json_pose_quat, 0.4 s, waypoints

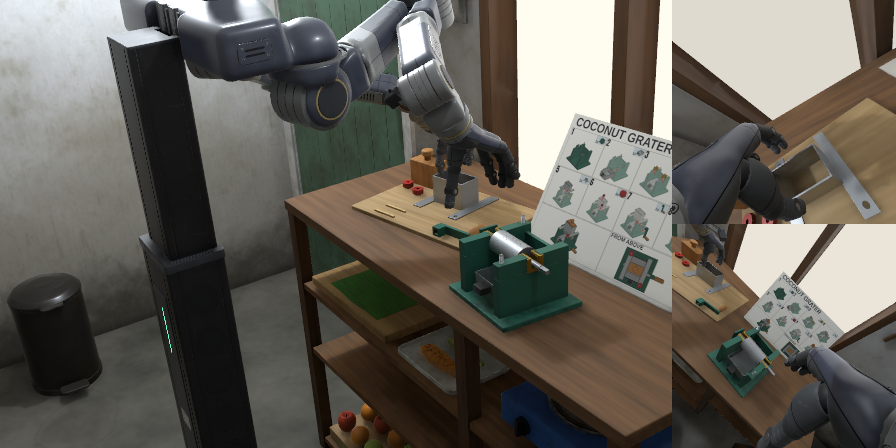R 303 -332 308, 0 0 -100, 98 21 0, 96, tips 15 -12 123, 21 106 124, 4 106 125, -13 107 122, -28 104 102. L 633 198 111, 0 -1 -100, -98 -18 0, 72, tips 15 -3 125, 24 -90 125, 7 -90 126, -10 -40 66, -21 -39 59. Base. Camera -471 -1397 870, 40 82 -42, 87 -47 -10
{"right": {"position": [0.303, -0.332, 0.308], "rotation": [0.003, -0.629, -0.778, 0.000], "gripper": 0.096, "thumb": [0.015, -0.012, 0.123], "index": [0.021, 0.106, 0.124], "middle": [0.004, 0.106, 0.125], "ring": [-0.013, 0.107, 0.122], "little": [-0.028, 0.104, 0.102]}, "left": {"position": [0.633, 0.198, 0.111], "rotation": [0.003, 0.769, -0.639, 0.002], "gripper": 0.072, "thumb": [0.015, -0.003, 0.125], "index": [0.024, -0.090, 0.125], "middle": [0.007, -0.090, 0.126], "ring": [-0.010, -0.040, 0.066], "little": [-0.021, -0.039, 0.059]}, "base": [0.000, 0.000, 0.000]}

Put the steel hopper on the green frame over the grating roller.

{"right": {"position": [0.304, -0.332, 0.308]}, "left": {"position": [0.633, 0.197, 0.071], "rotation": [-0.001, 0.769, -0.639, 0.001], "thumb": [0.015, -0.004, 0.125]}}
